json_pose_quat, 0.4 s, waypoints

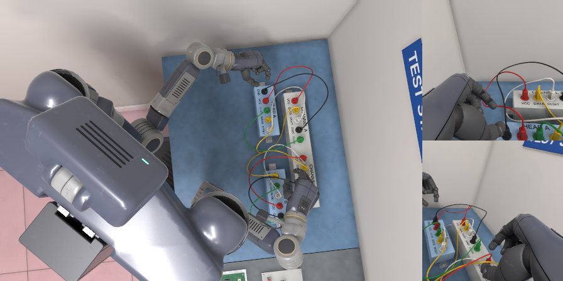R 294 -331 1022, 34 33 -88, 94 -4 35, 12, tips 15 28 124, 15 66 125, 7 44 74, -10 40 66, -21 39 60. L 498 -80 949, -2 -61 -79, -90 36 -26, 12, tips 16 -28 124, 15 -67 126, 6 -44 69, -10 -41 62, -22 -39 57. Base. Camera 148 -143 2012, 9 7 -99, 61 -79 0
{"right": {"position": [0.294, -0.331, 1.022], "rotation": [0.007, 0.678, 0.693, 0.244], "gripper": 0.012, "thumb": [0.015, 0.028, 0.124], "index": [0.015, 0.066, 0.125], "middle": [0.007, 0.044, 0.074], "ring": [-0.010, 0.040, 0.066], "little": [-0.021, 0.039, 0.060]}, "left": {"position": [0.498, -0.080, 0.949], "rotation": [0.177, 0.497, -0.805, 0.270], "gripper": 0.012, "thumb": [0.016, -0.028, 0.124], "index": [0.015, -0.067, 0.126], "middle": [0.006, -0.044, 0.069], "ring": [-0.010, -0.041, 0.062], "little": [-0.022, -0.039, 0.057]}, "base": [0.000, 0.000, 0.000]}

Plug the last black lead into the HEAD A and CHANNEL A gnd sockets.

{"right": {"position": [0.211, -0.385, 1.027], "rotation": [0.072, 0.676, 0.707, 0.194], "thumb": [0.015, 0.027, 0.124], "index": [0.015, 0.065, 0.125]}, "left": {"position": [0.489, -0.079, 1.001], "rotation": [0.082, 0.461, -0.842, 0.269], "index": [0.016, -0.067, 0.126], "middle": [0.006, -0.044, 0.072], "ring": [-0.010, -0.041, 0.065], "little": [-0.021, -0.040, 0.059]}}
